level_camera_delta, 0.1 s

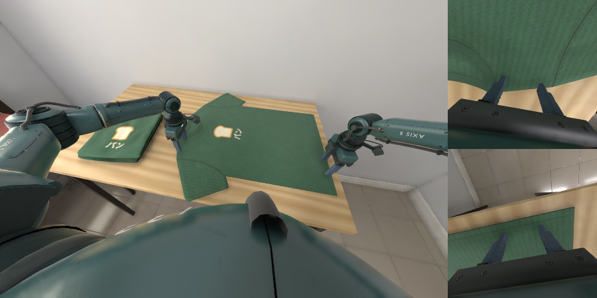R 414 500 336, -1 100 -1, -20 -1 -98, 64. L -191 502 457, -1 100 0, -19 -1 -98, 64. Base. Head 12 50. Camera 532, 0 77 64, 100 0 0

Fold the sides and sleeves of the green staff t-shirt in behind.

R500503499 L500503500 E499499
